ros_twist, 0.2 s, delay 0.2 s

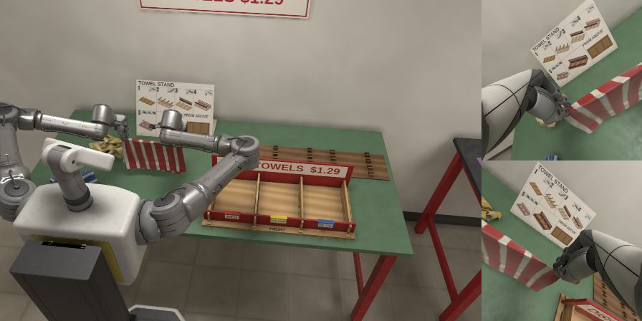R 686 -106 234, 0 -1 -100, 100 0 0, 0, tips 17 41 134, 26 52 135, 6 52 134, -11 47 60. L 686 146 234, 0 0 -100, -100 -1 0, 0, tips 17 -40 134, 26 -53 135, 6 -51 135, -11 -47 60. Base. Camera -565 -500 1363, 71 6 -70, 10 -99 1

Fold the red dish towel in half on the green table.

right_twist: {linear: {x: -0.026, y: 0.003, z: 0.000}, angular: {x: 0.01, y: 0.07, z: 0.00}}
right_gripper: {position: 0.000}
right_thumb: {thumb_x: 0.000, thumb_y: 0.000, thumb_z: 0.000}
right_index: {index_x: 0.000, index_y: 0.000, index_z: 0.000}
right_middle: {middle_x: 0.000, middle_y: 0.000, middle_z: 0.000}
right_ring: {ring_x: 0.000, ring_y: 0.000, ring_z: 0.000}
left_twist: {linear: {x: -0.025, y: 0.001, z: -0.001}, angular: {x: 0.00, y: 0.00, z: 0.00}}
left_gripper: {position: 0.000}
left_thumb: {thumb_x: 0.000, thumb_y: 0.000, thumb_z: 0.005}
left_index: {index_x: 0.000, index_y: 0.000, index_z: 0.000}
left_middle: {middle_x: 0.000, middle_y: 0.000, middle_z: 0.000}
left_ring: {ring_x: 0.000, ring_y: 0.000, ring_z: 0.000}
cmd_vel: {linear: {x: 0.000, y: 0.000}, angular: {z: 0.00}}
